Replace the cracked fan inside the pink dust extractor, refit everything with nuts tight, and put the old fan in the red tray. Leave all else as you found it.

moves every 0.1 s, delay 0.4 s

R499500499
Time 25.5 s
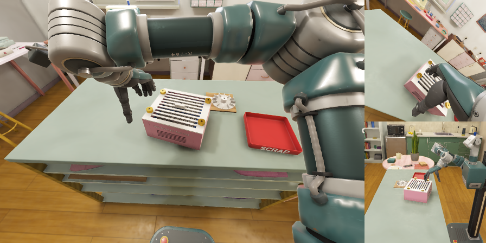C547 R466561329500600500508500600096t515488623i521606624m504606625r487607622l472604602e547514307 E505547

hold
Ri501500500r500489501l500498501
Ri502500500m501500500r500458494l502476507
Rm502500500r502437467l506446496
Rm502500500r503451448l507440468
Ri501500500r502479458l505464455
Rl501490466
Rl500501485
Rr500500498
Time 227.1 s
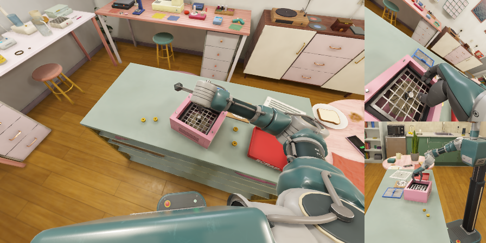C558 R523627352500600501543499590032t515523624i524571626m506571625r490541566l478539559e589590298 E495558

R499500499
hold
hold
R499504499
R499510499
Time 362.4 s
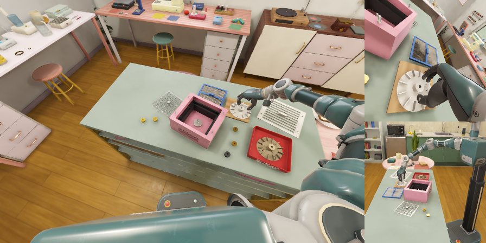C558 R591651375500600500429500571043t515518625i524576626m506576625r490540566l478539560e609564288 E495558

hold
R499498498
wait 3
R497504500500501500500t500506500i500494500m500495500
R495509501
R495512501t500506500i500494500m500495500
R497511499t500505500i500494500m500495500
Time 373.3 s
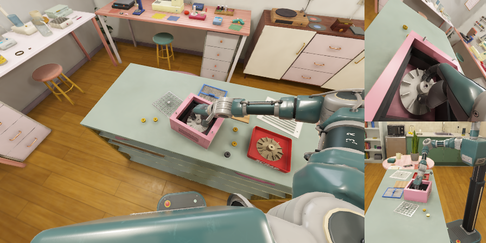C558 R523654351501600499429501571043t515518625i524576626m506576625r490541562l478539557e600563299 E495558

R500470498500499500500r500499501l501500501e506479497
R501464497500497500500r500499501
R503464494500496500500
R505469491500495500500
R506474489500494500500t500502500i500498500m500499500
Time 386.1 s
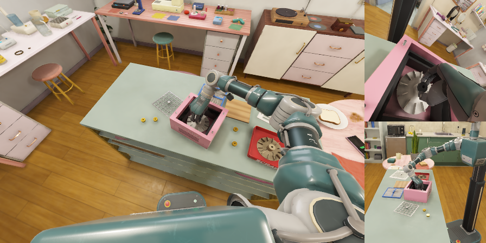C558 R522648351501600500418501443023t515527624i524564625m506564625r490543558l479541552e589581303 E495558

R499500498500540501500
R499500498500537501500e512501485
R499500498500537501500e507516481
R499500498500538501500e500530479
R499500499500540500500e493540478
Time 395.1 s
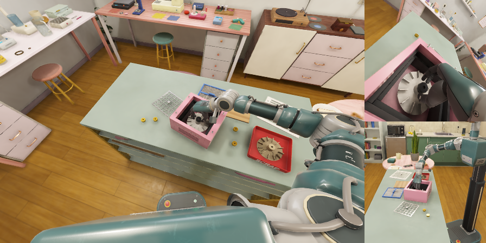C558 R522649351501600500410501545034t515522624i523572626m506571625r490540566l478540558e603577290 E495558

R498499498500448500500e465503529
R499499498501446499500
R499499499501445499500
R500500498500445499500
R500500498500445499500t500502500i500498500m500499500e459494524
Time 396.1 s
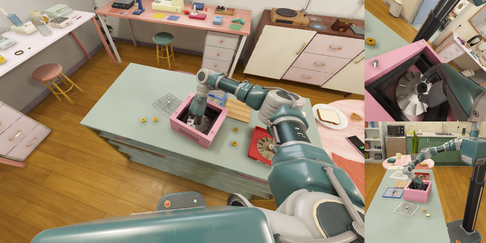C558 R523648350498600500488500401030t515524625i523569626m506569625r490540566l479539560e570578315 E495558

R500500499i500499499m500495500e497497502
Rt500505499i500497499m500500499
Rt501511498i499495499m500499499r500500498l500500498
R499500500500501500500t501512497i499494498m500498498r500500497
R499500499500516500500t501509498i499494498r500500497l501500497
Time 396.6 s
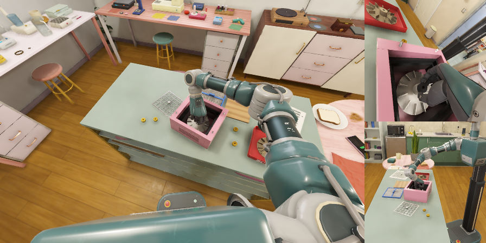C558 R523648351500600500524500403024t515523625i524563626m506562625r490540566l479539560e565577318 E495558

R499500499500537500500i499493498m500496498r500500497
R499500499500550500500t501507499m500496499r500500497l501501497e527507486
R499500499500554500500t502508498r500500497
R499500499500554500500t502509498i499493498r500500497l500500498e537506479
R499500499500554501500t503511498i499493498m500495498r500501497l500500498
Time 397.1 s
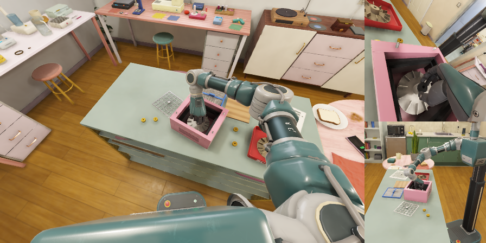C558 R523648351500600500508500400022t514526624i524563626m506563625r490540563l479539557e566576318 E495558

R499500500500555501500i499492498l500500498e542501471
R499500500500555501500r500501498l500501498
R499500499500553501500i498492498r500501498
R499500499501551501500t503511497l500501499e532491473
R500500499501546500500
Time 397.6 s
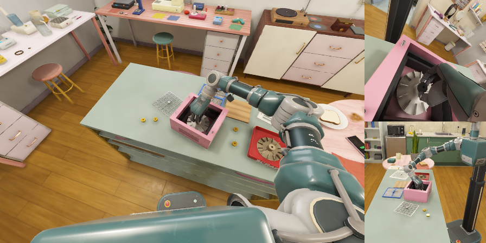C558 R522648351501600500415500447022t514526624i524563626m506563625r490541558l479540553e587580305 E495558

R500500499500541500500r499501499l500501499
R499500499500537501500e512499486
R499500499500536501500e508513483
R499500498500536500500t502508498i499494498m500498499r500501500e503527480
R499499499500537500500t502509498i499493498m500497499e497535479
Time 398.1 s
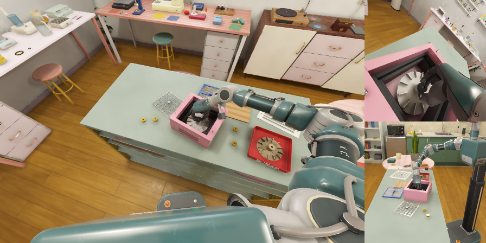C558 R522649351501600499405501533022t515526624i524563626m506562625r490542556l478541551e602576293 E495558

R499500499500542500500t502511498m500496499e490541480
R500500499500549500500t503512498i499492498
R500499499500554500500
R500499500500555500500
R500499500500555499500i498492497
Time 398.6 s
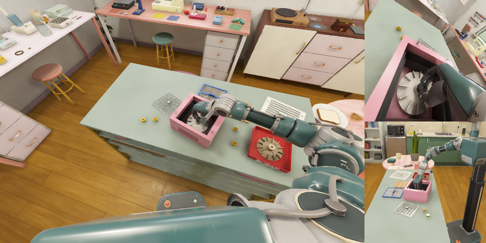C558 R522649351500600499448501585022t515526624i524563626m506562625r490543556l478542551e602590283 E495558

R500499499499555499500
R499499499499541499500t501506499i499497499m500499499e462521512
R499499499500520499500t500501500i500501500m500501500
R499499499500506499500t500499500i501501500m500501500
Ri500502500m500502500
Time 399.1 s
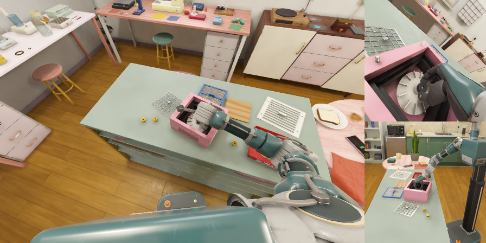C558 R523649352499600500543501590022t515525625i524562625m506561625r490543556l478542551e583609285 E495558

R499500499500487499500t501499499i500503500m500503500
R498500499500465499500t501498499i500504500m500504500
R499500499500450499500t501495499i500508500m500507500r500500503l500499501e545471489
R499500498500446500500t500497500r500500504l501498505
R498499498500445500500t500500501i499504500r500499504l500499504
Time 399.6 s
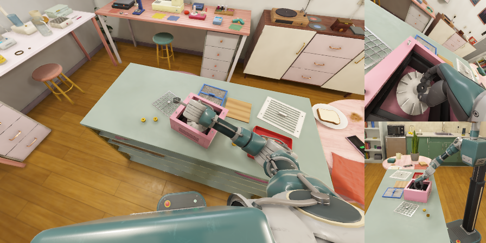C558 R523649352500600500553500585027t514523625i524564626m506564625r490543556l478542551e580610286 E495558

R496499498500445500500t500503501r500498506l501499506e531462499
R497499498501448500500t500503500e523461506
R499499499501454501500i500499500r500498503l501499504
R499499499500458501500r500500502e508466516
R499499499500461501500r500500502l500500501e501469521
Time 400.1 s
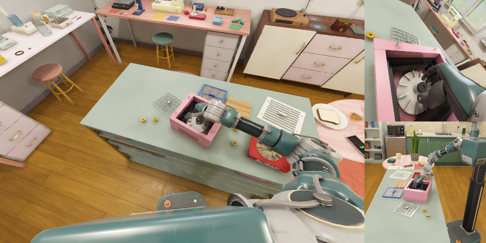C558 R523649352501600499471501596037t515520625i524572626m506571625r490542561l478540555e597597282 E495558

R500498500500464500500r500500501
R499499499500464500500
R498499498500459500500
R498499498501453500500
R498499499500449500500
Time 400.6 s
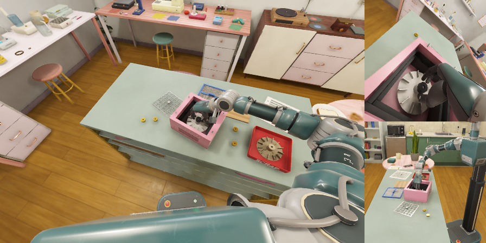C558 R523649351501600500411501546034t515522624i524571626m506571625r490541566l479539560e603579289 E495558

R499499499500447500500
R499499498500446500500e461499531
R499499498501445499500
R500499498501445499500e458491530
R500500498501446499500t500501500i500498500
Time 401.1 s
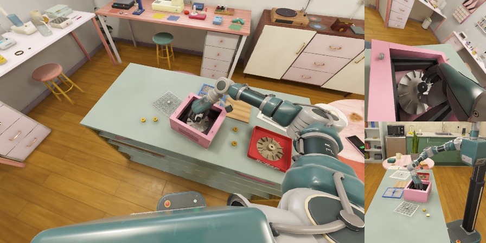C558 R522649351500600500410500456034t515522624i524571626m506571625r490540566l479539560e589582302 E495558

R501500499501446498500t500505500i500494500m500496501
R501500499501446498500e467491517
R501499500501460498500t500501500i500494500m500495500
R500499499500481499500t499499500i500494500m500494500
R500500498500495499500i500499500m500494500
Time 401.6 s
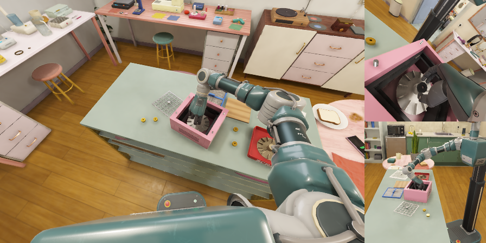C558 R523648350499600500488500401031t515524624i524569626m506570625r490540566l479539560e570579315 E495558

Rm500495500
Rt500503499i500497499m500499499
Rt501507499i499494499m500497499r500500499l500500499
Rt501509498i499493498m500496498r500500497l501500497
R499500499500516500500
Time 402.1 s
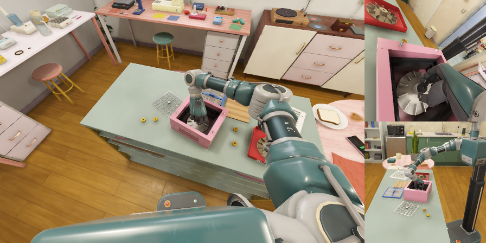C558 R523648351500600500524500403024t515524624i524564626m506563626r490540566l479539560e565576318 E495558

R499500499500537500500r500500497l501500497
R499500500500550500500r500500497e526507487
R499500500500554500500t501509498m499496498l500500498
R499500500500554500500t502510498i499493498m499495498r500500497l500500498
R499500500500554501500t502511498m500494498l500501498e540503475
R499500500500554501500r500501497l500501498
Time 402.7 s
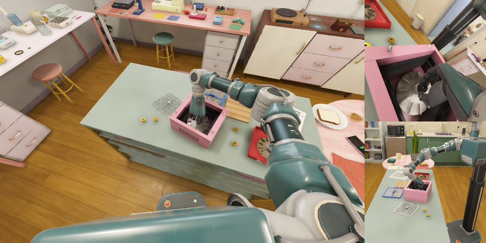C558 R523648350500600500480500402022t514525624i524562625m507562625r490540562l479539556e571579315 E495558

R499500500500554500500l500501498
R500500500501553500500r500501498
R500500500501552501500e533492472
R500500499501548501500i498492498r499501499l500501499
R500500499500542501500
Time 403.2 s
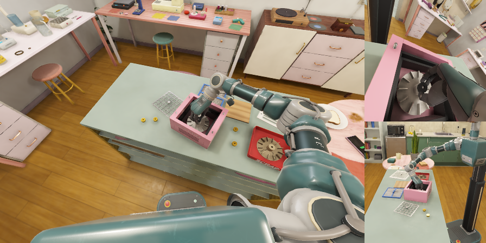C558 R522649351501600499407500464021t514526624i524563625m507562625r490541558l479540553e591580302 E495558

R499500499500538501500e513499485
R499500499500537500500r500501499e508514482
R499500498500537500500t502510498i499493498m499495498e502529479
R499500499500539500500e496538477
R500500499500544500500t503511498e488542480
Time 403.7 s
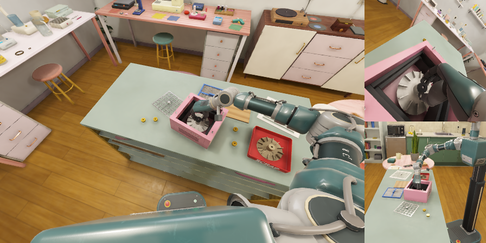C558 R522649351500600499411501545021t514526624i524562626m507562625r490542556l478541551e603577291 E495558

R500500499500550500500
R500500499500554500500i498492498
R500500500500555500500
R500500499500555500500e458533510
R500499499499552500500t502510498i499494498m500497499
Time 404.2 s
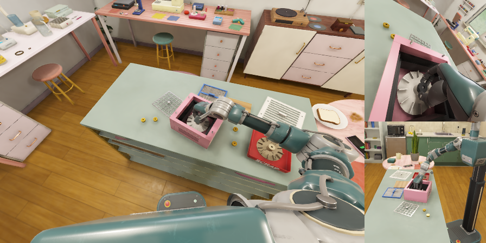C558 R522649352500600499467501594021t515526624i524563626m506562625r490543556l478541551e599596282 E495558

R500499499499535499500t501504499i500498499m500499499
R499500499500515499500t500500499i500501500m500501500
R499500499500504499500t501500500i500502500m500502500
R499500498499499499500t501499500i500503500m500502500
R498499499500480499500t501499500i500503500m500503500
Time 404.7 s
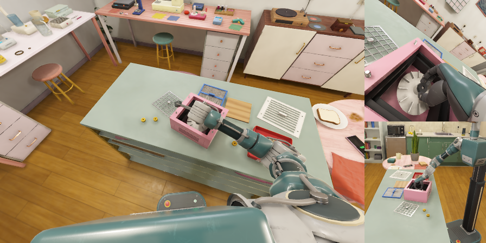C558 R523649352499600500553501585022t514524625i524562626m506561625r490543556l478541551e580611285 E495558

R498500500500459499500t501496500i500506500m500506500r500500501l500500501
R499500499500449499500i500507500m500507500r500500503l500500503e546468490
R499499498500446500500t500499500r500499503l500499503
R498499498501445500500t500502500r500498506l501498505
R497500498501446501500r500499504l501499503e529460503
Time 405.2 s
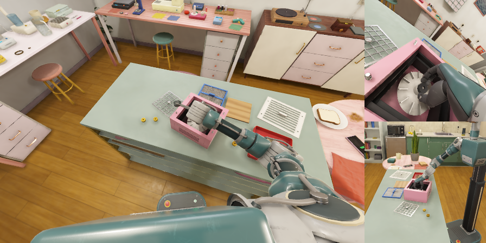C558 R523649352500600500538500592028t515522624i524565626m506565625r490543556l478541551e582610285 E495558

R497499499500451501500r500500504l500500503e521455514
R499498499500457501500r500500502l500500502e513454520
R499498499501461501500r500500502e505461521
R500498500501464500500r500500502
R500499500500465500500l501500501
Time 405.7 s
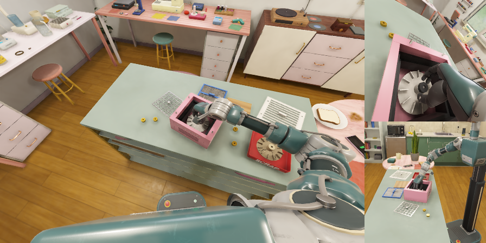C558 R522650351501600499446501584035t515521624i524572626m506571625r490541562l478540557e600592283 E495558

R499499498500464500500r500499501
R498499498500460500500
R498499498500454500500l500499501
R498499499500450500500
R499499499501447500500e464503530
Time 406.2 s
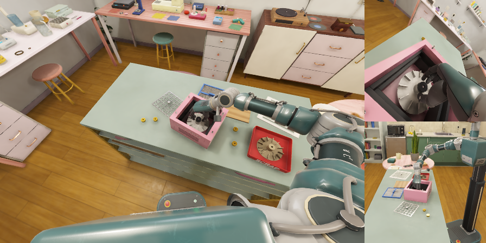C558 R522649351501600500403501523035t515522624i524572626m506571625r490541566l479540559e601578293 E495558

R499499498501446500500
R500499498501446499500
R500500498500446498500e458493527
R500500499500446498500t500502500i500497500m500499500e459488525
R500499499501446499500t500505500i500494500m500496500
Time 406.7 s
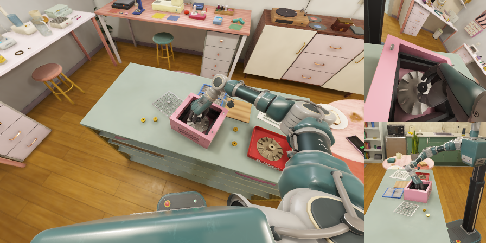C558 R522649351499600500422500437035t515522624i524572626m506571625r490540566l478539560e585580306 E495558

R501500499501447499500t500505500i500494500
R501500499501463499500t500505500i500494500m500496501
R500499499501484498500t499500500i500494500m500496501
Ri500498500m500495500
R500500499500499499500m500494499
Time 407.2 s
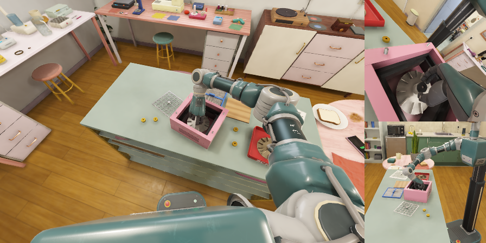C558 R523649350499600500509500400028t516524625i524567626m506568625r490540566l478539560e567577317 E495558

Rm500494499
Rt501506499i499495499m500499499
R499500500501502500500t501511498i499493498m500497498r500500498l500501498
R499500500501518500500t501514497i499492498m500495498r500500497l501500497e506500498
R499500499500538500500t501511497r500500497l501501497
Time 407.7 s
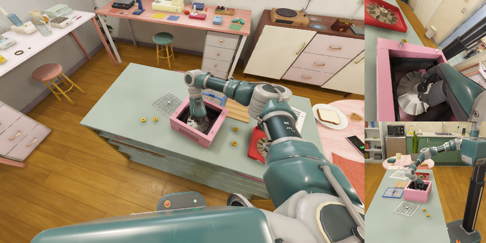C558 R523648351500600500524500403025t515524625i524564626m506563626r490540566l478539560e565576318 E495558

R499500499500550501500t502509498i499493498m500495498r500500497l501501497
R499500499500553501500t502510498r500500497e534506483
R499500499500553500500t502512497i498492497m500494497r500500497l500500498
R499500500500553500500t503512497m500494498r500500497l500500498
R499500500500553501500i498493498l500500498e539503473
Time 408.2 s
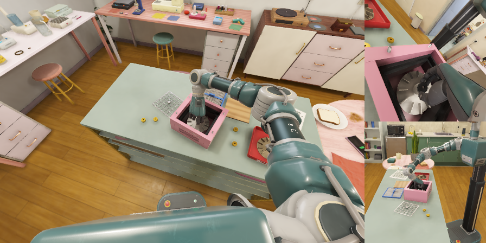C558 R523649351500600500488500401022t514526624i524563626m506563625r490540563l479540557e568577317 E495558

R499500500500553501500i499492498r500501497l500501498
R499500500500552501500
R499500499501551501500e532492473
R499500499501546500500r500501499l500501499
R499500499500540500500
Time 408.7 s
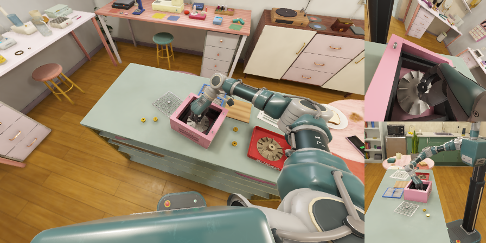C558 R522649351501600499407501464021t515526624i524563626m506562625r490540558l479540553e591579302 E495558

R499500499500536501500t502511498i498493498m500495498r499501499
R499500499500535501500t502510498m500496498r499502499e509508485
R499500498500535501500t501509498i499494498e504523481
R499500499500537500500t502510498r500501500e499534479
R500500499500542500500t502511497i499494498e492539481
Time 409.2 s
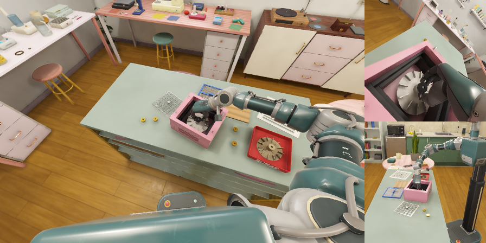C558 R522649351501600500410501543021t515526624i524562626m506562625r490542556l478542551e603575292 E495558

R500500499500548500500t503513497i498493498m499495498
R500500500500551500500
R500499500500553500500
R500499500499554500500
R500499500499553500500t502511497i499493498e457530513
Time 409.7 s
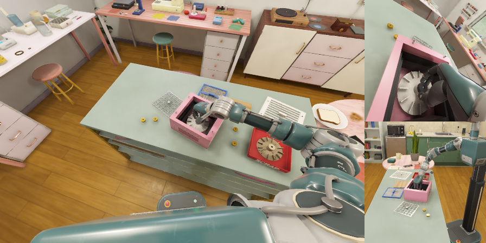C558 R522649351500600499453500588022t514526624i525563626m507563625r490543556l478542551e602588284 E495558

R500499499500539499500t501505499i500497499m500498499
R499499499500519499500t500501500i500501500m500501500
Rt501500500i500502500m500502500
R500499499499501499500t501499500i500502500m500502500
R499500499499485499500t501499500i500503500m500502500
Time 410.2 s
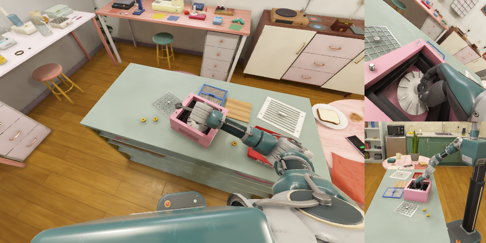C558 R523649352499600500547500588022t514525624i524562626m506562625r490543556l478542551e583607287 E495558

R498500499500464499500t501497500i500504500m500504500
R499500499501451499500t501496500i500507500m500507500r500498503l501498502e542470489
R499500498500447500500t501497500r500497504l500499503
R498500498500447500500t500501500r500498506l500498505
R498499498500447500500l500499504
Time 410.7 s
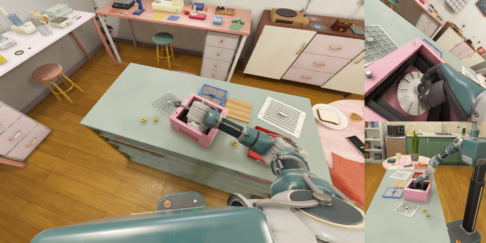C558 R523649352500600500538500593027t514523624i524565626m506565625r490543556l478542551e584607287 E495558

R498499498501452500500t500502500l500500502e519459510
R498499499501459501500m501500500r500500502l501500502e512457518
R500499499500465501500r500500502e505465517
R500499499500466500500r500500502
R500499499500465500500r500500502l500500501e494488514
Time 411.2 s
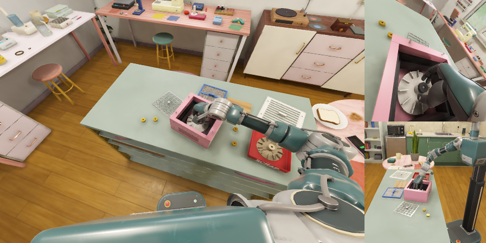C558 R522650351501600500440501580035t515521624i524571626m506571625r490540563l478540557e602586285 E495558

R499500499500465500500l500500501
R499499499500462500500
R499499498500456500500
R498499498501452500500
R498499498501449500500
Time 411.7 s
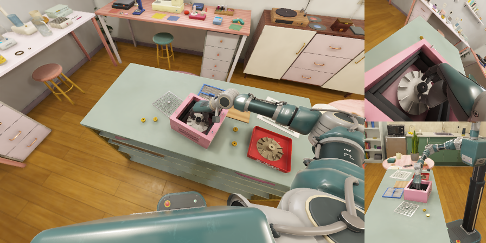C558 R522650351501600500404501528035t515522624i524572626m507571625r490540566l478539559e601576293 E495558

R499499498500447499500e462501530
R499499498500447499500
R500499499501447499500
R500500498501446499500e459495524
R501500498501446499500t500505500i500495500m500496500
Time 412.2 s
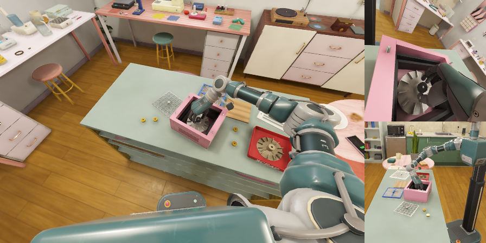C558 R522649351500600500412500452035t515522624i524572626m507571625r490540566l478539559e591580302 E495558

R501500499501447498500i500494500
R501500499501455498500t500505500i500494500m500495500
R500499499500474498500t500499500i500494500m500495500e484495508
R500500499500490499500t499500500i500494500
R500500499i499498499m500495500
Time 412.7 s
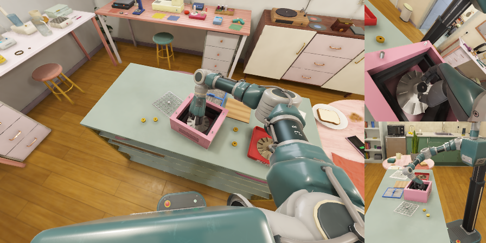C558 R523649350499600500500500400028t515525625i524568626m507568625r490540566l478539559e568578316 E495558

Rt500502499i499497499m499500500
Rt500507499i499496499m500499500
Rt501511498i499494499m500498499r500500497l501500498
Rm500497498
R499500499501502500500t501510498i499493498m500495498r500500497l501500497
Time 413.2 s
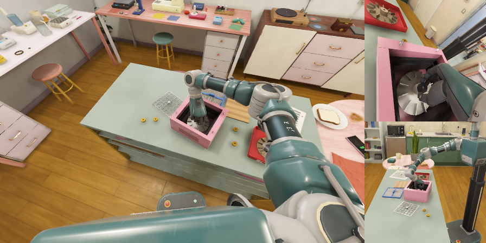C558 R523649351500600500524500403024t515524625i524563626m506564625r490540566l478539559e565576318 E495558

R499500499500518500500t501513497i499491498m500494498r500500497
R498500499500538500500t501514497i499491497l500500498
R498500499500550500500m499494498r500500497l500500498e526506488
R498500499500553500500t502515496i498491497l500501498
R498500499500554501500t503517495i498490497m499493497r500501497l500501498
R498500500500554501500t503518495i498489497m500492497l500501498e540504475
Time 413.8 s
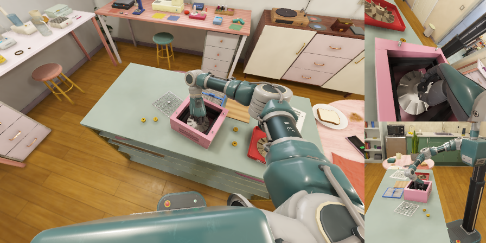C558 R523649351500600500506500400022t515526624i524562626m507563625r490540562l479539556e568578316 E495558

R499500500500553501500t503519495r500501498l500501498
R499500500500553501500r500501498
R499500500500552501500l500501499e536494471
R499500500500551501500
R499500500500546500500r499502499
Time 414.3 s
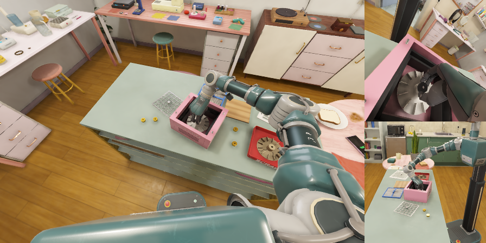C558 R522649351501600500420500439021t515526624i525562626m506563625r490541558l478541552e587579305 E495558

R499500500500540500500t502517495m499493497
R499500500500537501500t503519495m499492497e512501485
R499500499500536501500t503517495m500493497e508514482
R499500499500536501500t503519494m500493497e503526480
R499500500500537500500t503520494e497535479
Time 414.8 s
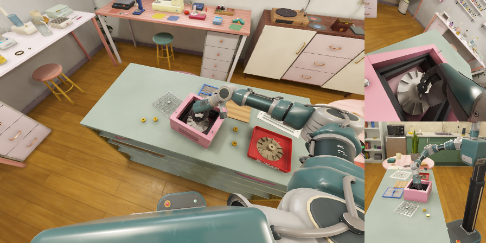C558 R522650351501600500403501525021t515526624i525562626m506563625r490543556l478542551e601576294 E495558

R499500500500543500500e489545479
R500499500500549500500
R500499500500537500500
R500499500500517500500
hold
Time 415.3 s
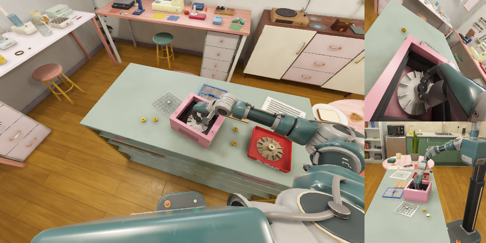C558 R522650351500600499434501575021t514526624i525562626m506562625r490543556l478542551e603585285 E495558

hold
R499499500500519499500
R499499500500535499500
R499499500500528500500
hold
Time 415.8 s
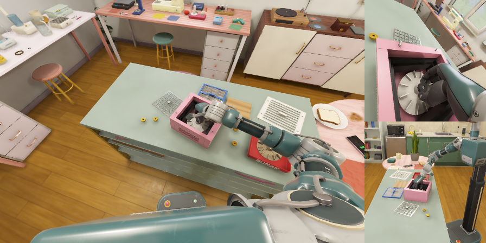C558 R522649351499600500478500597021t514526624i525562626m506562625r490543556l478542551e598597282 E495558

R499499500t505520495
R499499500500501499500
hold
hold
R499499500500515500500
